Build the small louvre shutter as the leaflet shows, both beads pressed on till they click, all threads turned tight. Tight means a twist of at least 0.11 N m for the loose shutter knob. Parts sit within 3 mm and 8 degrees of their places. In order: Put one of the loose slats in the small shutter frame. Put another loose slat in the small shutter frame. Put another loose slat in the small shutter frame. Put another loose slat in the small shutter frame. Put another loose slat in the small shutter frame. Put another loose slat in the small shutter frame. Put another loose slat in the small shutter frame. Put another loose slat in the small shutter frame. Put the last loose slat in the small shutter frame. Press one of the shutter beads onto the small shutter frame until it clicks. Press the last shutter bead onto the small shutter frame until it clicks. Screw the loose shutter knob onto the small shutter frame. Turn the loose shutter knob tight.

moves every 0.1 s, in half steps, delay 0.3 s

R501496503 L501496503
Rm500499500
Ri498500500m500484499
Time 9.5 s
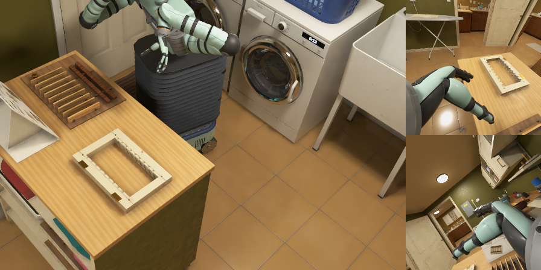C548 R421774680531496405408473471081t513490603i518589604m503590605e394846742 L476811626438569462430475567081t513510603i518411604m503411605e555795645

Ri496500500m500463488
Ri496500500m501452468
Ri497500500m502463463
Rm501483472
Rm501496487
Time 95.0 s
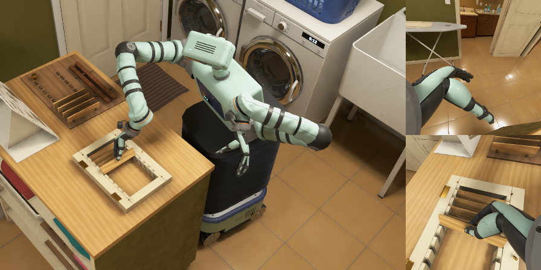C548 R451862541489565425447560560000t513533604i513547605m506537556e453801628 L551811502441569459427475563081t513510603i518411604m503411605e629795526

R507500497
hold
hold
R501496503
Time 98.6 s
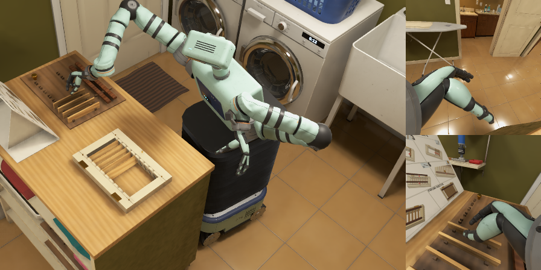C548 R391855624457579456430502572008t513525605i513554606m505537562e450793691 L551811503441569459427475563081t513510603i518411604m503411605e629795526

hold
hold
hold
hold
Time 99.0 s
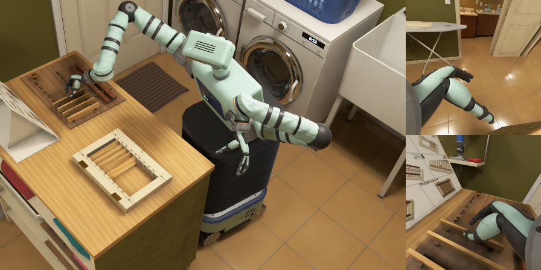C548 R389862626456579457430500572008t513525605i513554606m505537562e448796690 L550811502441569459427475563081t513510603i518411604m503411605e629795526

R503496499
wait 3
R502512504t500505500i501493500
R502524504500502500500
R502518504t500505500i501493500
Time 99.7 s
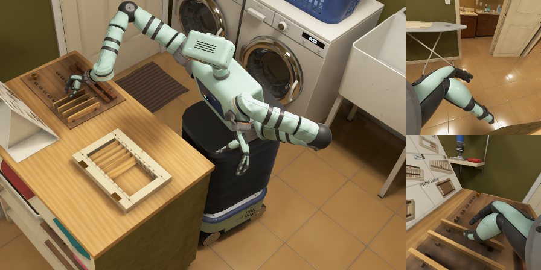C548 R390861625456579457430500572008t513525605i513554606m505537562e448795690 L551811502441569459427475563081t513510603i518411604m503411605e629795526

Rt500505500i501493499
Rt500505500i501494499
Rt500501499i501496499
Rt500506498i501494498m500500499
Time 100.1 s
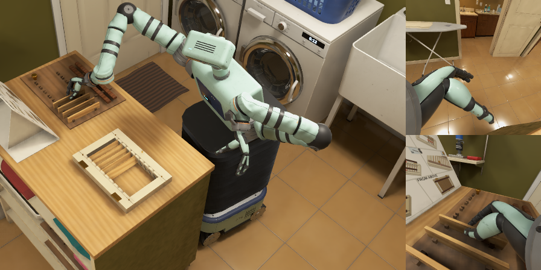C548 R390865626455579458431500572000t513530605i513547606m505537562e447797689 L550811502441569459427475563081t513510603i518411604m503411605e629795526

R502494501m500500497
R502476501t501508498i501494498
R504452498498500499500m500500497
R513432487497500498500t501506498m500500497
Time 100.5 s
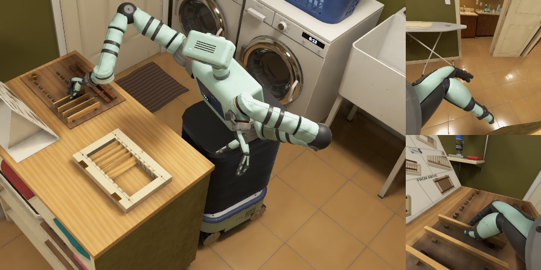C548 R390865626455579458431500572000t513530605i514545606m505537562e447797689 L551811502441569459427475563081t513510603i518411604m503411605e629795526

R523426472496500495500
R538448448494500491500
R554476428489500488500
R560490418487500487500
